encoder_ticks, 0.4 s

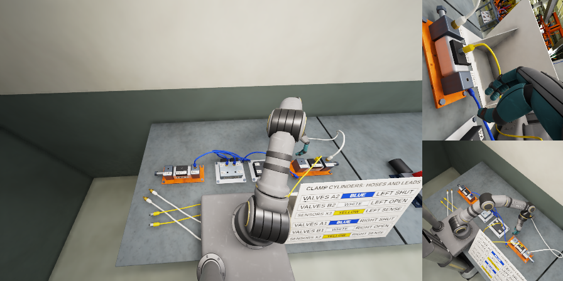R joints 15 49 -22 74 -18 98 114, 347 -268 968, -33 19 -93, -85 -48 20, 24, tips 13 21 104, 20 58 106, 5 57 105. Torso joints 582. Base. Camera 13 154 1544, 59 -3 -81, -6 -100 0
2221,2603,1801,2896,1839,3160,3348,24,13,21,104,20,58,106,5,57,105,582,0,0,2048

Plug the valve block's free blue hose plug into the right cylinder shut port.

2162,2607,1746,3019,1883,3159,3712,24,12,21,105,20,58,106,5,57,105,581,0,0,2048
